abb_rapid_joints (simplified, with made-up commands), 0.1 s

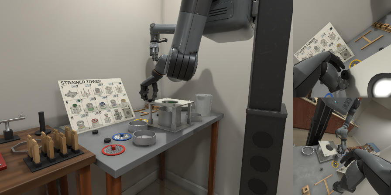R joints 67 58 -53 62 118 -102 -96, 600 -301 404, 0 0 -100, -47 88 0, 63, tips 17 7 124, 27 86 125, 6 86 125, -13 40 67. L joints 4 17 -57 106 -20 -78 64, 431 8 162, -2 2 -100, -100 -3 1, 35, tips 16 -21 123, 26 -72 125, 6 -73 125, -13 -40 67. Torso joints 853. Base. Camera -131 775 312, 60 -79 -15, -80 -60 0
T_ROB_R: MoveAbsJ [67.2,57.7,-53.1,62.0,118.3,-102.0,-96.5], v10, fine, tool0;
T_ROB_R: g_MoveTo 63.1;
T_ROB_R: Set_thumb [17.1,6.9,123.6];
T_ROB_R: Set_index [27.2,86.5,125.1];
T_ROB_R: Set_middle [5.6,86.4,125.0];
T_ROB_R: Set_ring [-13.1,40.1,66.5];
T_ROB_L: MoveAbsJ [4.3,17.1,-57.4,105.7,-20.2,-77.6,64.5], v10, fine, tool0;
T_ROB_L: g_MoveTo 35.3;
T_ROB_L: Set_thumb [16.2,-20.7,123.4];
T_ROB_L: Set_index [25.8,-72.3,125.1];
T_ROB_L: Set_middle [5.6,-72.7,124.8];
T_ROB_L: Set_ring [-13.1,-40.4,66.7];
Set_torso [852.9];
Set_base [0.0,0.0,0.0];

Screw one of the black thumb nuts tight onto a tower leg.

T_ROB_R: MoveAbsJ [67.2,57.6,-53.1,61.8,118.2,-102.1,-96.6], v10, fine, tool0;
T_ROB_R: g_MoveTo 63.0;
T_ROB_R: Set_thumb [17.0,7.0,123.6];
T_ROB_R: Set_index [27.1,86.7,125.1];
T_ROB_R: Set_middle [5.6,86.6,125.0];
T_ROB_R: Set_ring [-13.2,40.4,66.2];
T_ROB_L: MoveAbsJ [4.5,16.9,-57.6,105.4,-20.3,-77.5,64.4], v20, fine, tool0;
T_ROB_L: g_MoveTo 30.4;
T_ROB_L: Set_thumb [17.2,-23.7,123.4];
T_ROB_L: Set_index [25.3,-66.8,125.1];
T_ROB_L: Set_middle [5.6,-69.2,124.8];
T_ROB_L: Set_ring [-13.2,-40.1,66.3];
